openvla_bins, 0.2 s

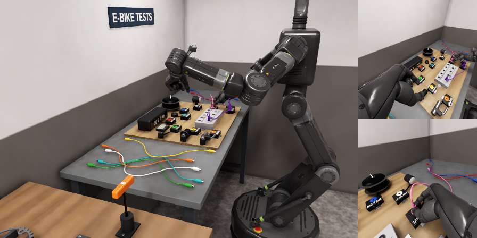R 229 -101 1788, -69 69 19, -14 -39 91, 0, tips 16 37 124, 16 57 126, 7 45 62, -10 43 56, -22 42 51. L 26 -133 1226, 46 64 62, 62 26 -74, 10, tips 15 -29 125, 15 -64 126, 6 -44 74, -10 -40 66, -21 -39 60. Base. Camera 1421, -2 -94 -35

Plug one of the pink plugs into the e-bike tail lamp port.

128 126 128 128 128 128 1 127 122 132 127 134 131 128 128 128 128 128 128 128 128 128 128 128 128 128 128 128 27 128 128 128 128 128 128 128 128 128 128 128 128 128 128 128 128 128 128
